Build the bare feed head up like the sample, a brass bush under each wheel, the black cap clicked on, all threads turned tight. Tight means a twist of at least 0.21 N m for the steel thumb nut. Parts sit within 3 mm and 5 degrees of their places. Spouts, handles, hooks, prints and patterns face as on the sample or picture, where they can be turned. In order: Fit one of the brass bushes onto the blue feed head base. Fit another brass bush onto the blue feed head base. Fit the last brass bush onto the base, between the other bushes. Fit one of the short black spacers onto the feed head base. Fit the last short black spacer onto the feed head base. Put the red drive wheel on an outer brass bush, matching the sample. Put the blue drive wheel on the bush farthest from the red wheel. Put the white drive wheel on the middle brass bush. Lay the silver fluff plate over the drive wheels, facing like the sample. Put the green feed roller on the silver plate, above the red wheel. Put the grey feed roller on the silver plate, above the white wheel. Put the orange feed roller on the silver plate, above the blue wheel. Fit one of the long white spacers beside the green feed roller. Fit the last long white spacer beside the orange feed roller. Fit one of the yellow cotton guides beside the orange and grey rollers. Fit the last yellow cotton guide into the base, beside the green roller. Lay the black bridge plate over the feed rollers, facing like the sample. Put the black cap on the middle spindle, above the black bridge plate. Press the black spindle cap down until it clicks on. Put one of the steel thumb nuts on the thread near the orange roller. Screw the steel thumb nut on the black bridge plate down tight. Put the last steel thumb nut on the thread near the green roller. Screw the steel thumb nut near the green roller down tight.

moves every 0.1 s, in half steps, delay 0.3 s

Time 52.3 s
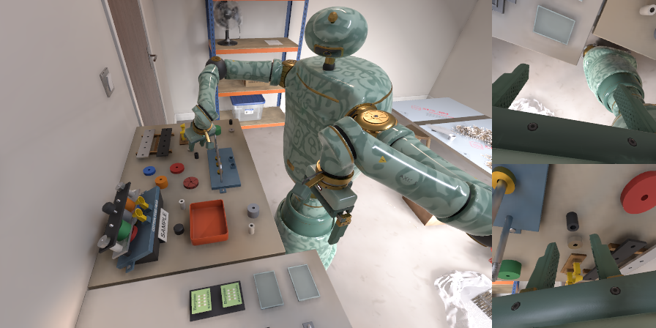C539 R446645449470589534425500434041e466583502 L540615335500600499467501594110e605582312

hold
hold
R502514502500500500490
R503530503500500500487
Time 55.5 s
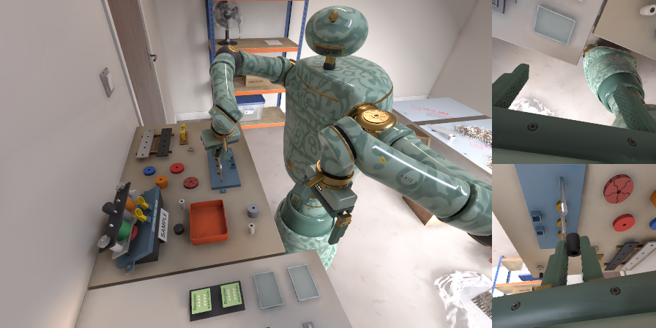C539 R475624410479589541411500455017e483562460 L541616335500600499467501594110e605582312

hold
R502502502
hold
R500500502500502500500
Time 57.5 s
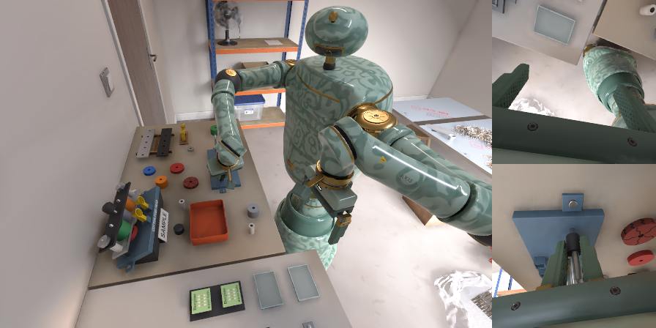C539 R476651409480589541410500456017e481581456 L540616335500600499467501594110e605582312

hold
hold
R502502502500500500510
R502502502500500500509
R500500500
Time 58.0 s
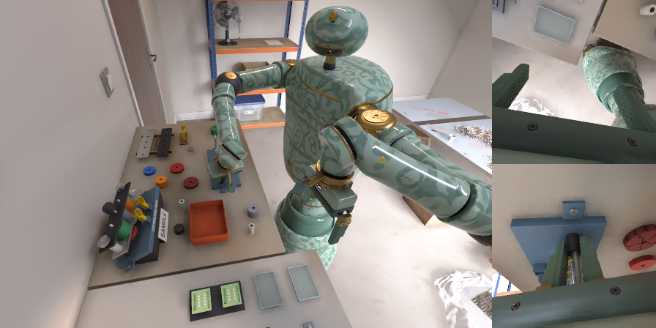C539 R476652409480589541410500456017e481581456 L540616335500600499467501594110e605582312

R500498500
R500486500
R500464500
R500438500
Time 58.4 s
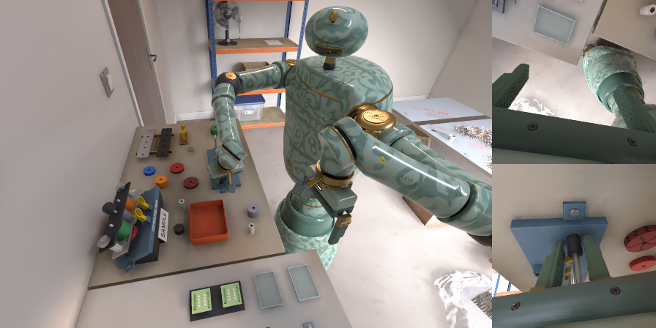C539 R476652409480589541410500455026e481582456 L540616335500600499467501594110e605582312

R502420502
R502410502498504500500
R502406502498510500500
R501420523497516497503
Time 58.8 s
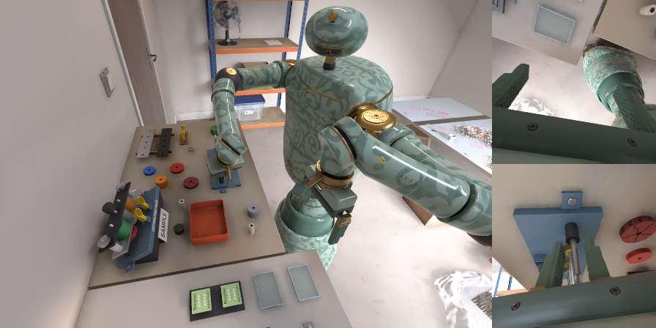C539 R476643409479589540411500455026e482573457 L540616335500600499467501594110e605582312

R503448560495522497500e478452563
R503480591495526497500e465466589
R502504605495526497500e460484600
R504518607495526497504
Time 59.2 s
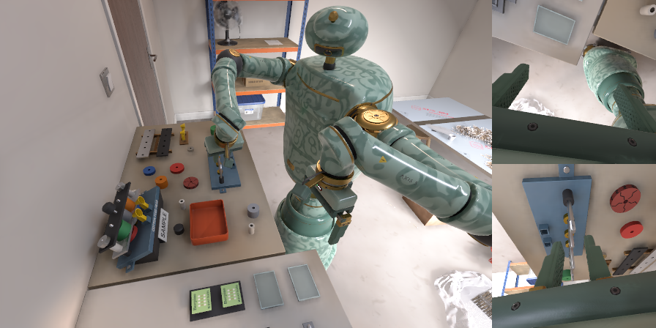C539 R477625413484590539407499463029e481560465 L541616335500600500467500594110e605582312

R506522606497528497500
R506522608496528499500
R506522608494526499500
R506522608494526499504
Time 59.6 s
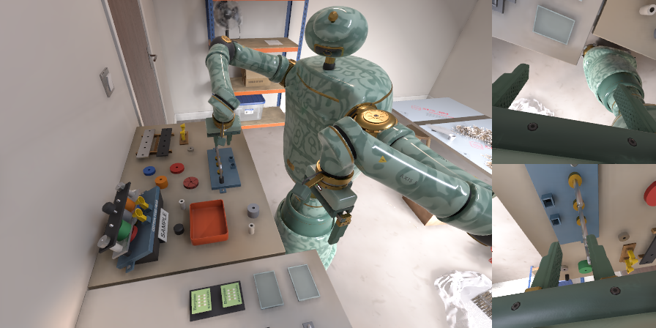C539 R477626434492593537402499481033e473557486 L540616335500600500467500594110e605582312

R504522607494528499500
R504522607494528499500
R504522607496526499500e518528618
R504522607496526499503
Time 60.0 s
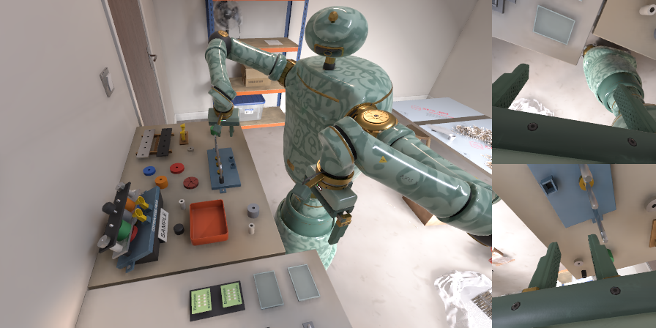C539 R478631457499594534400499501037e472559511 L540615335500600500467500594110e605582312

R504522605496526501500
R504522605494526501500
R504522605496526501500
R504522607496526501500
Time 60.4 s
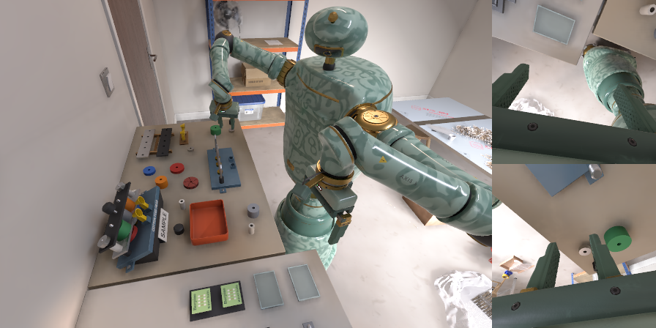C539 R478635479506596529402500520040e478565536 L540616335500600500467500594110e605582312

R504522607495526503500
R504522605495526503500
R503524603497526503500
R502526586498522502500
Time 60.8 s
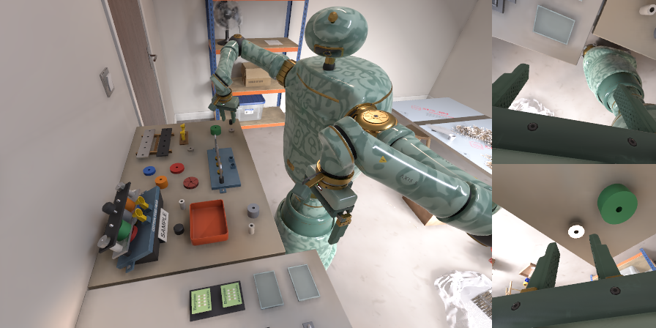C539 R478639501510597522408500539040e494575561 L540615335500600500467500594110e605582312

R503530560500512500500
R501526535502506500500
hold
hold
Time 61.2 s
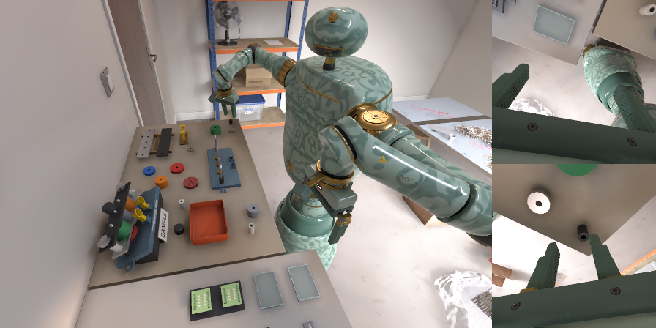C539 R478644521511598516416501554040e512586573 L541615335500600499467501594110e605582312

R502500502
hold
hold
R500516500500500500491
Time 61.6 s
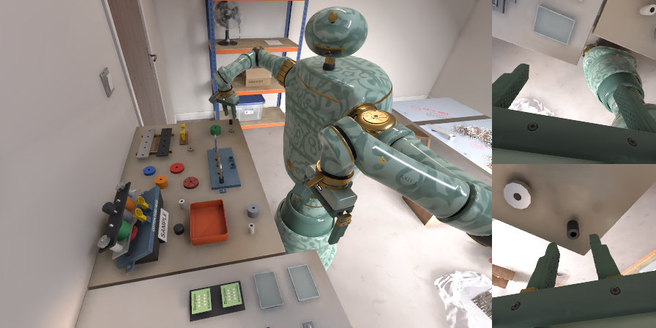C539 R478647523511598517417500555040e513587573 L540615335500600499467501594110e605582312

R500530500500500500488
R500536500
R502534500
R502526500
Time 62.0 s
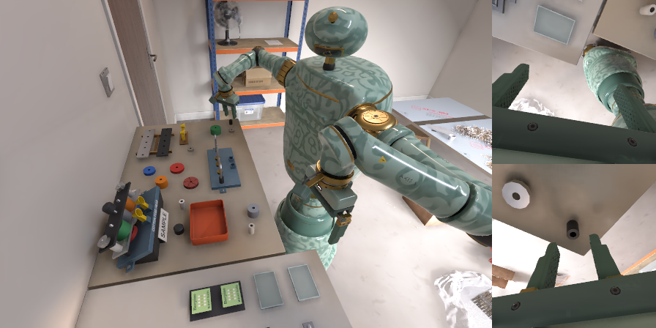C539 R478649524512598517417500555028e513587573 L540615335500600499467501594110e605582312

R500516500
R500506500
hold
hold
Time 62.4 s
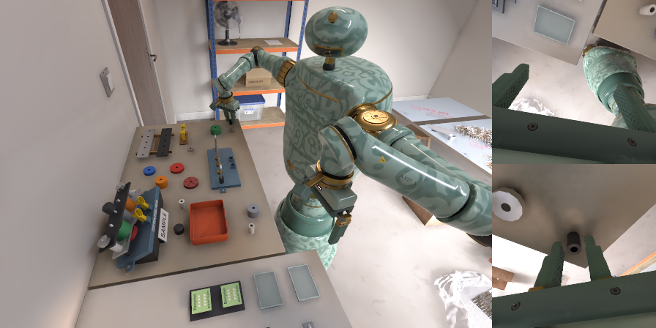C539 R478656524512598517417500555028e512587573 L540615335500600499467501594110e605582312

R500500500500500500483
hold
hold
hold
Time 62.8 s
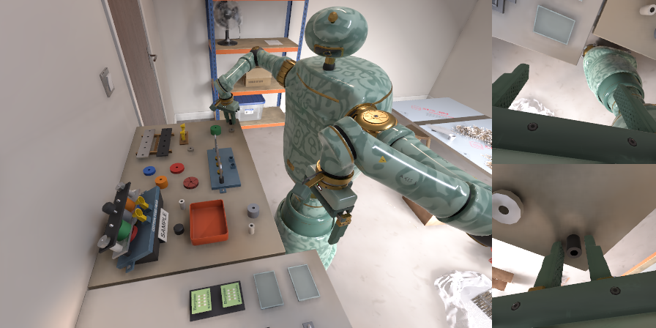C539 R478656524511598517417500555028e512587573 L540615335500600499467501594110e605582312

R500496498
R500478492500504500493
R497460477500508500500
R491452447500514500500
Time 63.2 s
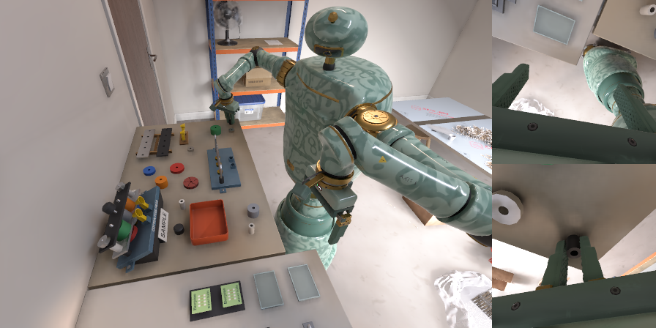C539 R478656523511598517417500555017e512587573 L540615335500600499467501594110e605582312

R487452419500518500500e430464456
R484454404500520500500e418462442
R484456403498522500500e422458436
R484456403498524500500
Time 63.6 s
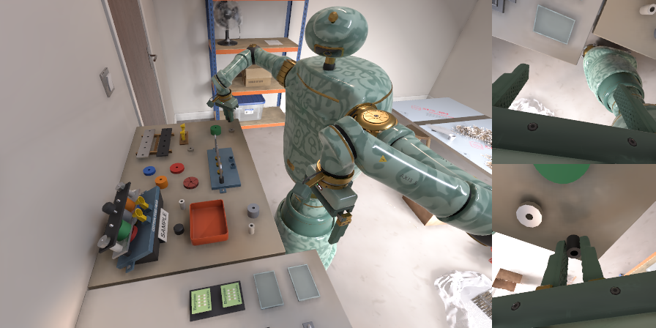C539 R476647513513598516422500563017e503582568 L541615335500600499467501594110e605583312

R484456403498522500500
R483456400500522500500
R483454400500522502500
R482454402498522502500
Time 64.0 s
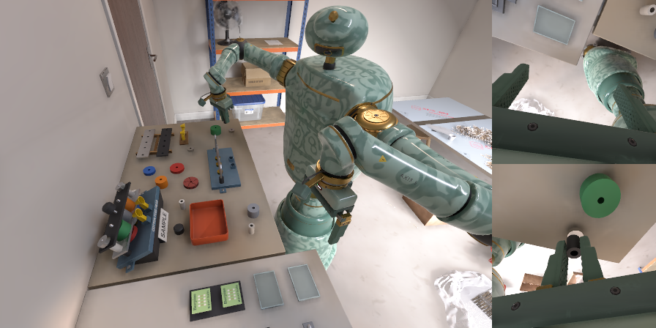C539 R473637492516598514433500574017e487573553 L540615335500600499467501594110e605582312

R484456403498522500500
R484460403498522500500
R483468408498520502500
R488496434500514502500
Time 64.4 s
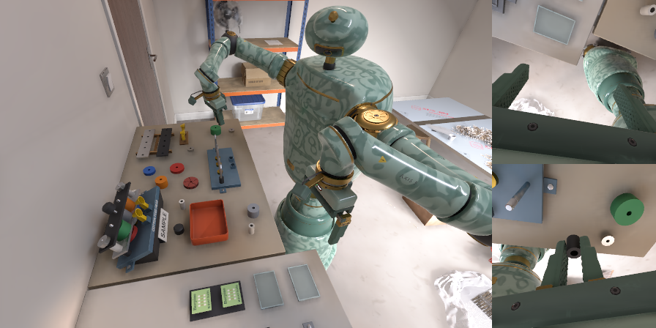C539 R470628471518598511446500584017e477563534 L540615335500600499467501594110e605582312

R493522464
R496524489
R498514498
R500506500
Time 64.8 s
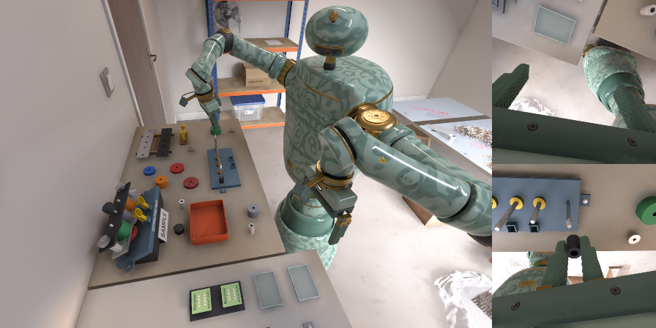C539 R468626456519598510455500589017e473560521 L540616335500600499467501594110e605582312

hold
R502500502
hold
hold
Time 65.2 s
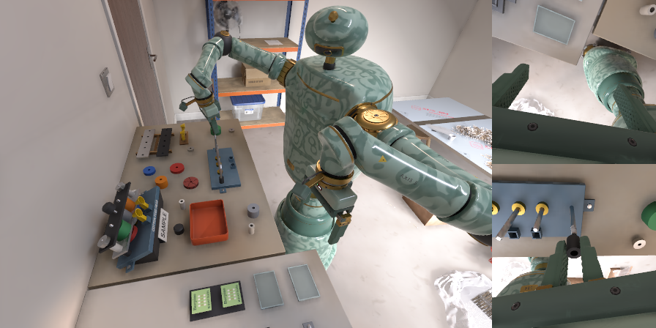C539 R467628456519598509455500589017e473561520 L540615335500600499467501594110e605582312

R500500500
hold
R500508500
R498514502
R498518502
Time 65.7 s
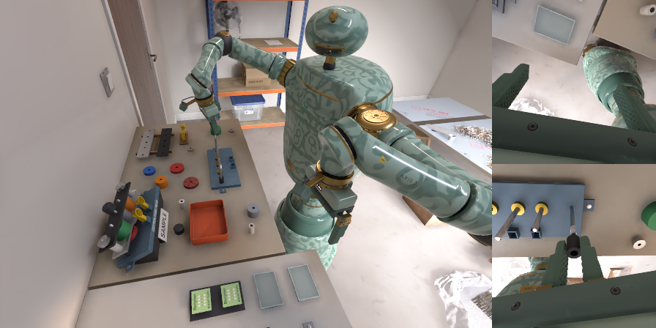C539 R467629456519598509455500589017e473562521 L540616335500600499467501594110e605582312

R500520500
R502532500
R502546502
R502556500
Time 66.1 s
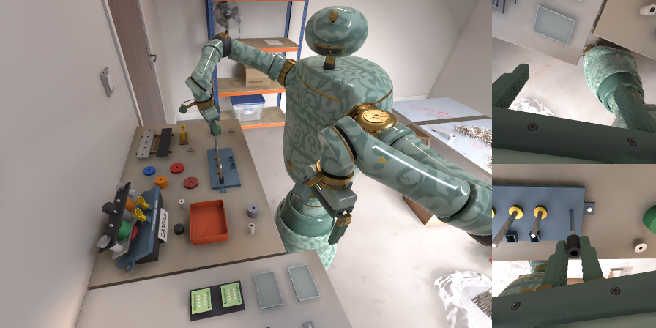C539 R467632456519598509455500589017e472564520 L540616335500600499467501594110e605582312

R502560500
R502558500
R502554500
R502538500
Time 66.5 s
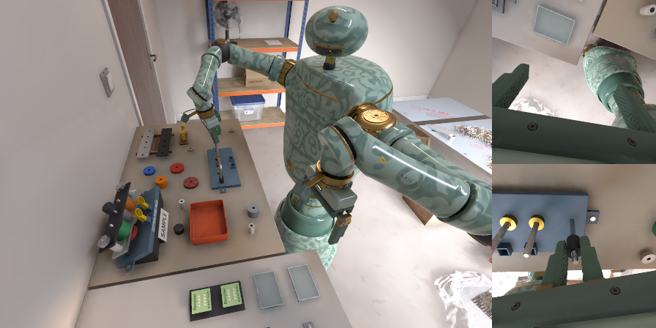C539 R467644456519598510455500589017e470570520 L540615335500600499467501594110e605582312

R502524500
hold
hold
hold
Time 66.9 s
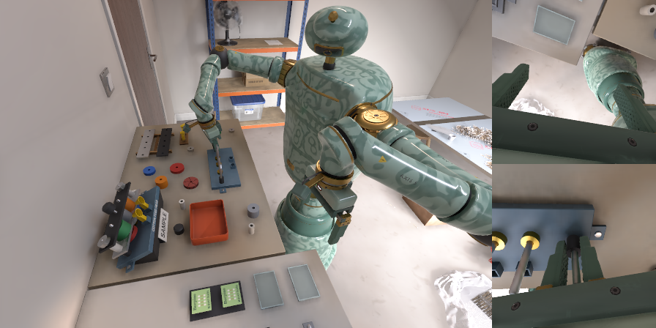C539 R467653456519598509455500589017e469576519 L540615335500600499467501594110e605582312

R502502500500500500510
R502502500500500500509
hold
R500498500
R500494500
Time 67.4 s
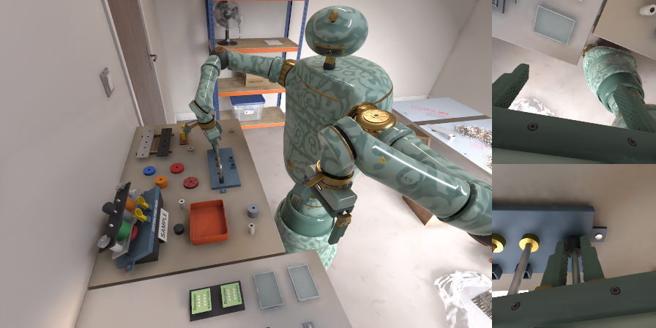C539 R467653456519598509455500589027e469576519 L540616335500600499467501594110e605582312

R500478500
R500458500
R500438500
R498426500500500500506
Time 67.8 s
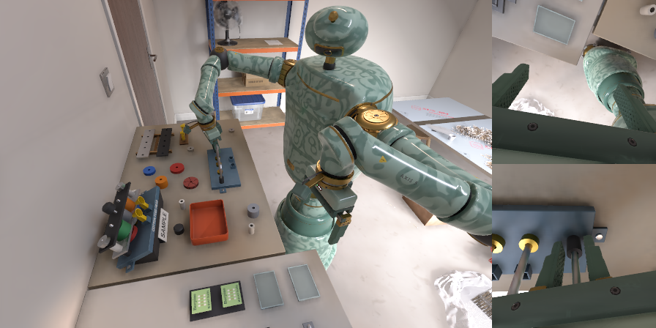C539 R467652456519598509455500589026e469575519 L540616335500600499467501594110e605582312

R489426494500500502500
R477440485497500503517
R456480468497500505500
R434518453496500507517
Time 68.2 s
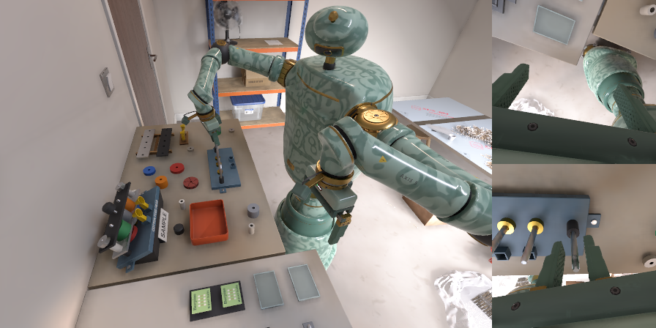C539 R466639456518598509455500589032e471567520 L540615335500600499467501594110e605582312

R425538447496500511500
R423540447495500513512
R425540447495500513500
R426540445493500513500
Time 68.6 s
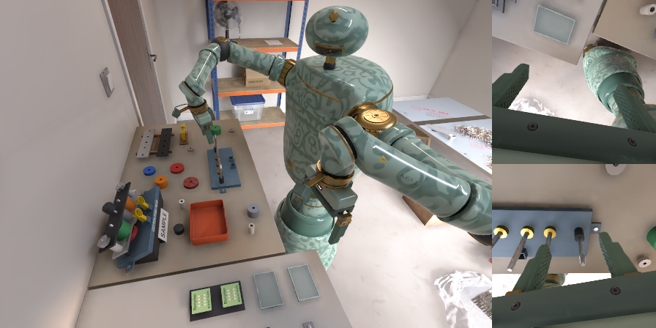C539 R456636448514599506455501589066e469569511 L540616335500600499467501594110e605582312

R425542447493500513500
R428540452496500511500
R445530462496500509500
R463520474496500507500
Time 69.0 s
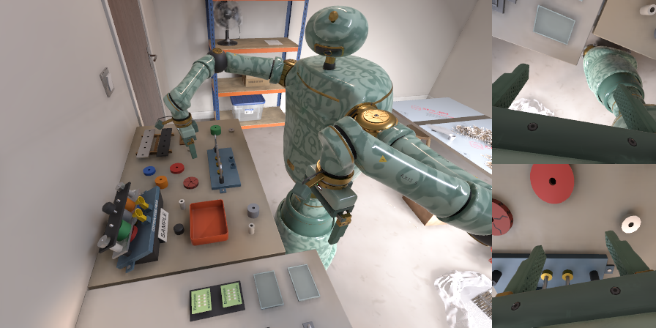C539 R440645437506600503455500589078e467577498 L540615335500600499467501594110e605582312

R481510486
hold
hold
R502500500500500502500
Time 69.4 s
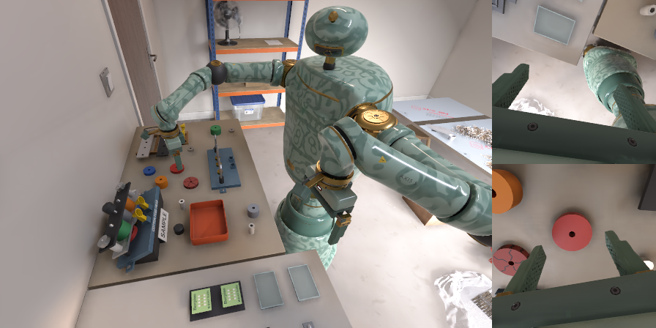C539 R429650429501600500455500589078e468583489 L540616335500600499467501594110e605582312

hold
hold
R500518502500500500488
R501534504498500500500
